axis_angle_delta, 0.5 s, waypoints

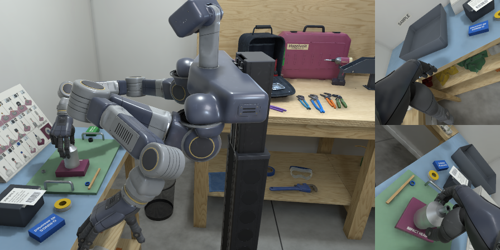R 549 -153 106, 1 0 -100, 7 100 0, 58, tips 15 10 124, 24 83 125, 6 83 126, -10 40 66, -22 39 60. L 296 406 183, 0 0 -100, -100 0 0, 96, tips 15 12 123, 21 -106 124, 4 -106 125, -13 -107 122, -28 -104 102. Base. Camera 180 924 699, -8 -90 -42, -100 9 1

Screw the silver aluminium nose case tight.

right position: -0.1 0.2 0.0; rotation: 0.00 0.00 1.00 15.9; thumb: 0.0 0.0 0.0; index: 0.0 -0.1 0.0; middle: 0.0 0.0 0.0; ring: 0.0 0.0 0.0; little: 0.0 0.0 0.0
left position: -0.1 0.1 0.0; rotation: -0.94 -0.32 0.10 0.1
